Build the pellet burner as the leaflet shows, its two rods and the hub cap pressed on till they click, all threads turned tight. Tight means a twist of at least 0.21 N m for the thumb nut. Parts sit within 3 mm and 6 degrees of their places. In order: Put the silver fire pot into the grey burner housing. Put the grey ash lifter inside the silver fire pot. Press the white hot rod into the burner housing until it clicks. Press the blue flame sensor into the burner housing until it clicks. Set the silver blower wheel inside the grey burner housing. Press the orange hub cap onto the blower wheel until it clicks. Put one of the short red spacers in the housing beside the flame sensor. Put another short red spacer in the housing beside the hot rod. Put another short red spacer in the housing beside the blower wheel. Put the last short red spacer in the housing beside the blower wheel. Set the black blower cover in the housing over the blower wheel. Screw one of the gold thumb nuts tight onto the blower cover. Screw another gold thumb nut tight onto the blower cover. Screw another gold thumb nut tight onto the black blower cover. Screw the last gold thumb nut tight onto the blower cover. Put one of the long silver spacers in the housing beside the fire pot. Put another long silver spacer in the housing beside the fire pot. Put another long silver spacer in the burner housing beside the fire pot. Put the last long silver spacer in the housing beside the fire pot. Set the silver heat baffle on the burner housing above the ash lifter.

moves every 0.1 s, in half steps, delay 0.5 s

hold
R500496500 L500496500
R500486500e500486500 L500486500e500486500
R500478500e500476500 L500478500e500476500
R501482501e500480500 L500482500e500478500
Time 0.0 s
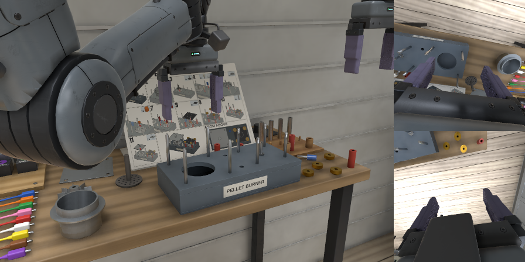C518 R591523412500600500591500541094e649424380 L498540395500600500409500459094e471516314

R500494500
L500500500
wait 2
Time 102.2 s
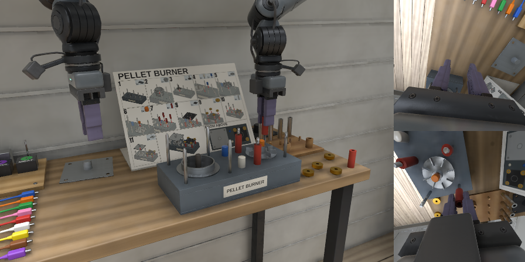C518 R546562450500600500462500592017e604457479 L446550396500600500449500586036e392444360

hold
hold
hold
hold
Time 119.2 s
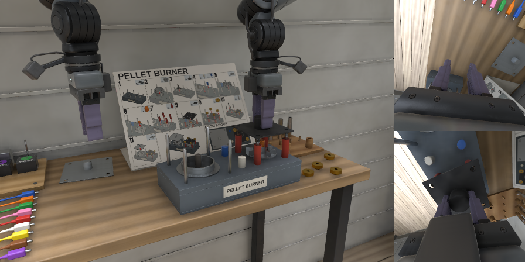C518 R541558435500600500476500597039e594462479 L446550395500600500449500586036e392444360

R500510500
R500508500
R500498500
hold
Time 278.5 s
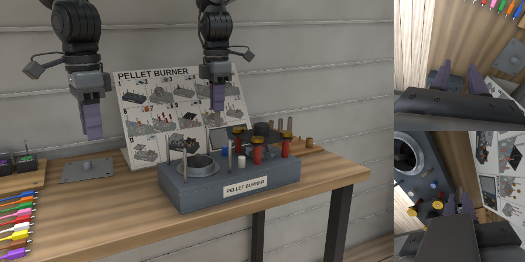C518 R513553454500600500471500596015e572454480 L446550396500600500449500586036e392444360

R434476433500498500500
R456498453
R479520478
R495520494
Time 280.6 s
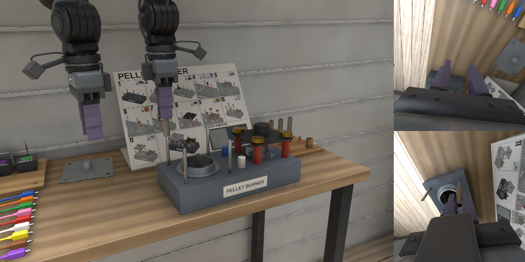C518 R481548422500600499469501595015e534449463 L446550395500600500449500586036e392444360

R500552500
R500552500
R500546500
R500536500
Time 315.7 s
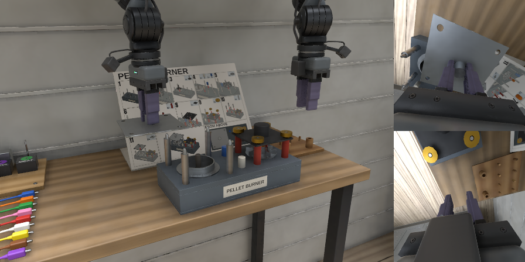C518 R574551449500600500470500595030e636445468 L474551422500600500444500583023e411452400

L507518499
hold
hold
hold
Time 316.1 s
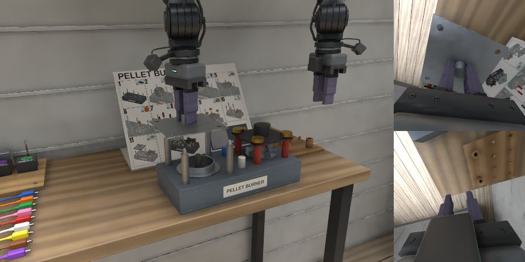C518 R587550458500600500470500596030e650441457 L493550417500600500441500581023e427454416

hold
L499498501
L499502501
L500506500
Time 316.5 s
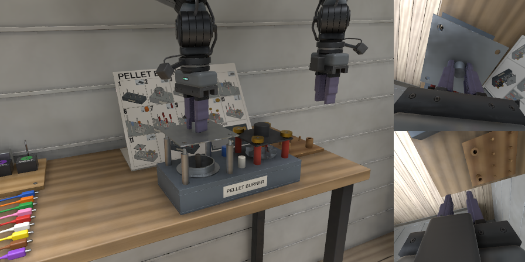C518 R588550459500600500470500596030e651440456 L499554416500600500440500580023e431457417

L500508500
L500508500
L500510500
L500510500
L500508500
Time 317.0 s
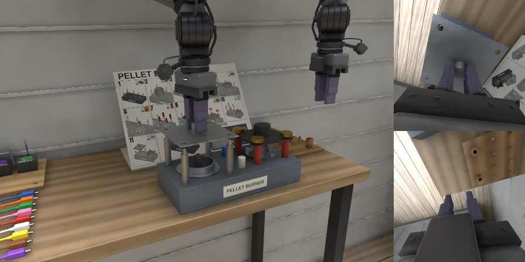C518 R588550459500600500470500596030e651440456 L499555416500600500440500580023e431457417

L500508500
L500508500
hold
L499500501
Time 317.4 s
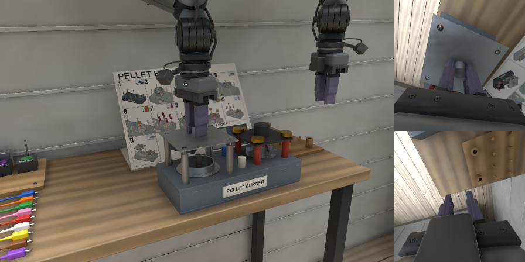C518 R588550459500600500470500596030e651440456 L499557416500600500440500580023e431459416

hold
hold
L500496500
hold
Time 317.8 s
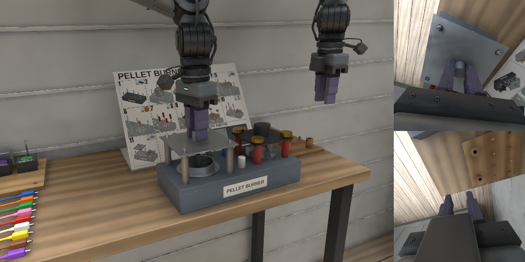C518 R588550459500600500470500596030e651440456 L499559416500600500440500580023e432461416

hold
hold
L500498500500500500516
L500500500
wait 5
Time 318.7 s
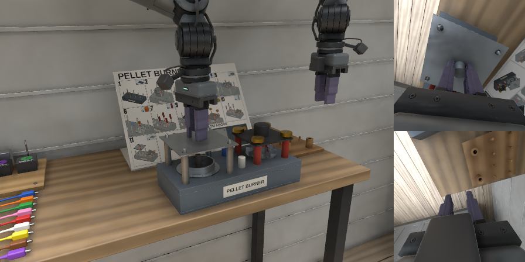C518 R588550459500600500470500596030e651440456 L499559416500600500440500580023e431461416

L500488500
L500468500
L483456494
L458456485500502500500
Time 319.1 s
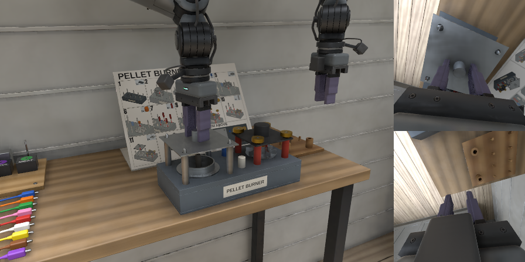C518 R588550459500600500470500596030e651440456 L499559416500600500440500580039e431461416

L431470474500504500500
L416488466500506500500
L408498463e417474424
L405502463500504500500e419472411
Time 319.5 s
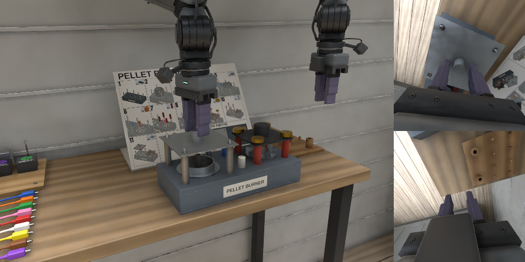C518 R588550459500600500470500596030e651440456 L499556416500600500440500580039e431459416

L405502463500506500500
L406502462500506500500
L406502462500506500500
L409502465500506500500
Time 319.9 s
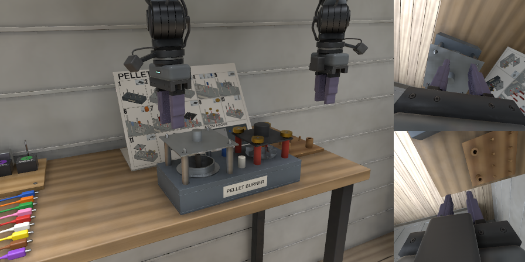C518 R588550459500600500470500596030e651440456 L483549410500600500443500582039e417453407

L426502471
L445502480500502500500e485494423
L468500489e493502449
L487500495
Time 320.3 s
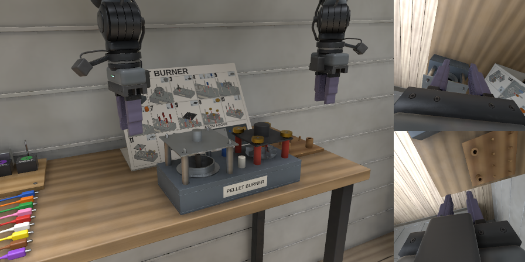C518 R588550459500600500470500596030e651440456 L462550401500600500446500584039e400447385

L499500499
hold
hold
hold
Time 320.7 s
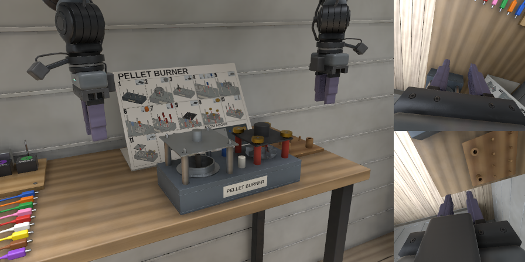C518 R588550459500600500470500596030e651440456 L448550396501600500448500585039e393444362

hold
hold
hold
hold
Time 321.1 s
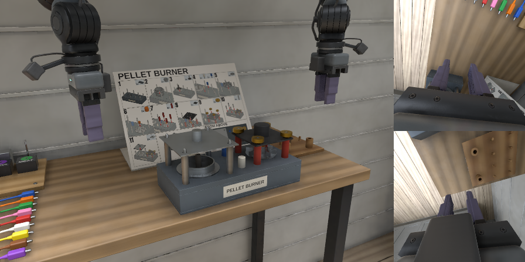C518 R588550459500600500470500596030e651440456 L446550395500600500448500585039e392444359

hold
hold
hold
hold
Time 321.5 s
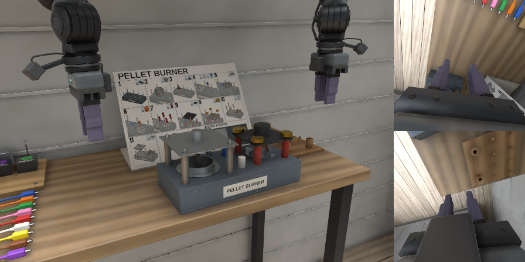C518 R588550459500600500470500596030e651440456 L447550395500600500448500585039e392444359

hold
hold
hold
hold
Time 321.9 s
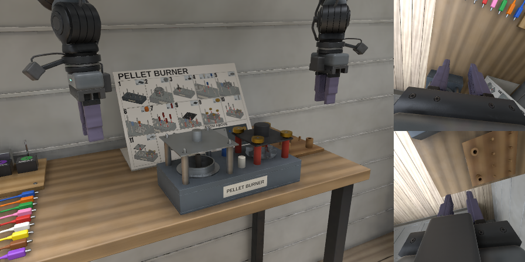C518 R588550459500600500470500596030e651440456 L447550395500600500448500585039e392444359

done
